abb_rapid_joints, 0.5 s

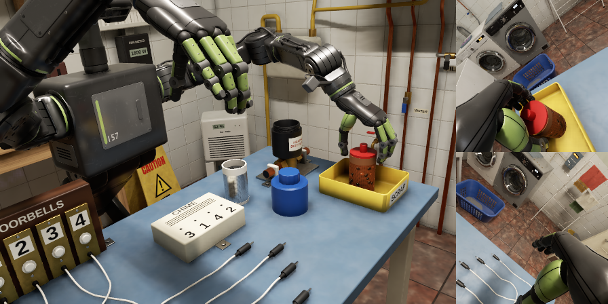R joints 110 30 -63 70 -110 101 -146, 578 -202 322, 0 0 -100, 100 0 0, 96, tips 15 -12 123, 21 106 124, 4 106 125, -13 107 122, -28 104 102. L joints 110 33 -112 72 86 -56 43, 659 204 97, -1 0 -100, -100 1 1, 65, tips 15 -7 124, 21 -87 126, 4 -87 125, -13 -87 122, -28 -88 109. Torso joints 284. Base. Camera 888 -551 430, -58 72 -38, 80 60 -9
T_ROB_R: MoveAbsJ [110.1,30.3,-63.1,70.1,-110.2,101.5,-145.8], vmax, fine, tool0;
T_ROB_R: g_MoveTo 96.0;
T_ROB_R: Set_thumb [15.0,-12.0,123.1];
T_ROB_R: Set_index [21.1,105.7,124.2];
T_ROB_R: Set_middle [4.0,106.3,125.3];
T_ROB_R: Set_ring [-12.5,106.7,121.6];
T_ROB_R: Set_little [-28.1,104.4,102.2];
T_ROB_L: MoveAbsJ [110.0,32.6,-111.7,71.7,85.5,-56.3,42.6], vmax, fine, tool0;
T_ROB_L: g_MoveTo 65.2;
T_ROB_L: Set_thumb [15.1,-6.6,124.4];
T_ROB_L: Set_index [21.5,-87.0,125.8];
T_ROB_L: Set_middle [3.9,-86.5,125.4];
T_ROB_L: Set_ring [-12.6,-86.8,122.0];
T_ROB_L: Set_little [-27.6,-88.5,109.4];
Set_torso [284.2];
Set_base [0.0,0.0,0.0];

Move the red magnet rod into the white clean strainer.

T_ROB_L: MoveAbsJ [112.4,32.0,-112.2,70.7,88.0,-57.6,41.1], vmax, fine, tool0;
T_ROB_L: g_MoveTo 64.0;
T_ROB_L: Set_thumb [14.9,-6.8,124.4];
T_ROB_L: Set_index [21.4,-86.7,125.8];
T_ROB_L: Set_middle [3.9,-87.3,125.5];
T_ROB_L: Set_little [-27.9,-89.6,109.5];
Set_base [0.1,0.0,0.0];
